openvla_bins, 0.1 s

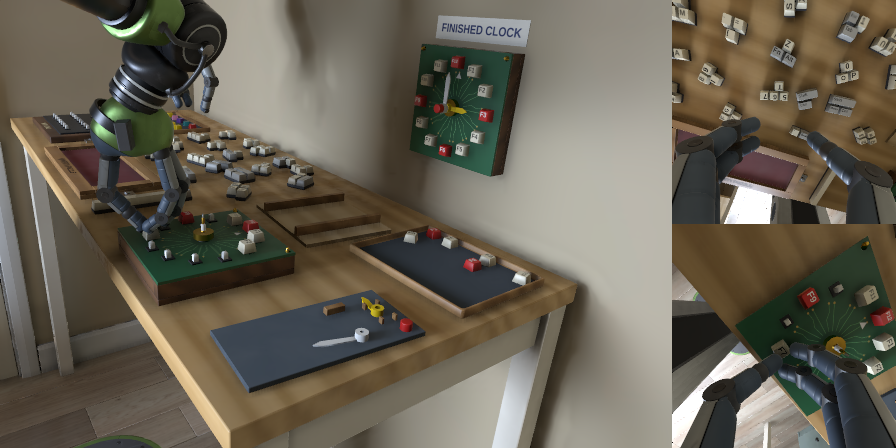R -232 -6 655, 2 91 42, 99 -7 10, 1, tips 0 -10 144, 12 15 146, -12 1 144. L -278 -239 1030, -6 93 37, 77 27 -58, 50, tips 0 34 145, 12 -34 146, -12 -33 147. Base. Camera 1129, 6 -93 -37

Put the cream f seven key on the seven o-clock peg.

146 123 128 130 114 117 23 128 124 129 128 131 128 128 134 129 128 128 128 128 128 128 101 128 128 128 128 128 128 128 128 128 128 128 128
